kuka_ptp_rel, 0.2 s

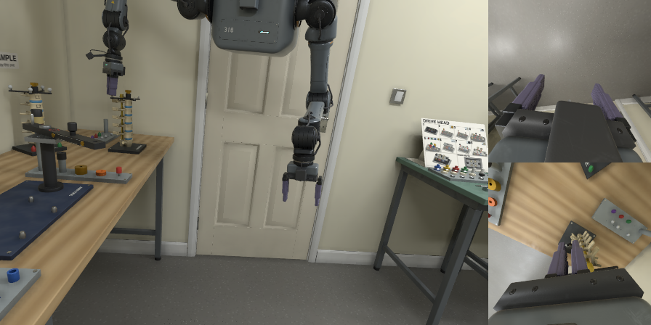R joints -12 131 -69 129 -1 -2 -48, 140 -560 1084, 7 -4 -100, -48 -88 0, 13. L joints -26 7 0 106 -1 -80 1, 272 302 842, 0 11 -99, -5 -99 -11, 94. Torso joints 615. Base. Camera 1177 339 1213, -92 -25 -29, -29 95 11

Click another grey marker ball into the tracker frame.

R: PTP_REL {A1 -0.01, A2 -0.04, A3 0.01, A4 0.05, A5 -0.01, A6 -0.07, A7 0.00}
R: GRIP(24.0)
L: PTP_REL {A1 -0.03, A2 -0.01, A3 0.10, A4 0.02, A5 -0.04, A6 0.00, A7 -0.05}
